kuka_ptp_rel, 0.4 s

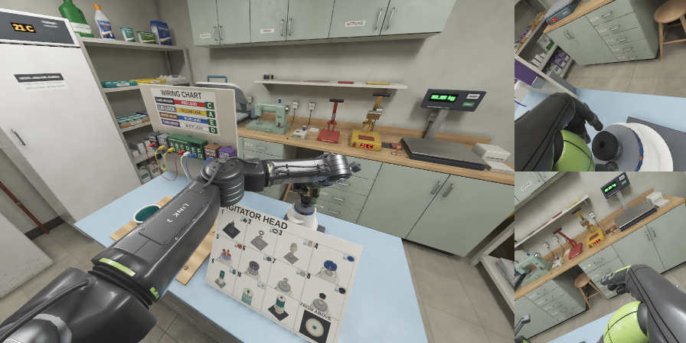R joints 64 105 -45 113 -57 36 -122, 442 -366 470, 40 83 -38, 90 -44 -4, 96, tips 15 -12 123, 21 106 124, 4 106 125, -13 107 122, -28 104 102. L joints 92 6 -95 61 57 -93 100, 632 71 218, 1 1 -100, -70 -71 -1, 28, tips 15 -17 124, 15 -77 125, 7 -44 74, -10 -40 66, -22 -39 59. Torso joints 457. Base. Camera 104 34 648, 77 35 -53, 41 -91 0

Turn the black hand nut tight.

R: PTP_REL {A1 0.66, A2 -0.56, A3 0.94, A4 -0.25, A5 -1.12, A6 1.37, A7 1.53}
L: PTP_REL {A1 0.13, A2 -3.55, A3 0.56, A4 -6.36, A5 0.90, A6 -4.09, A7 4.52}
L: GRIP(27.7)
SET_torso({t1 -5.9})
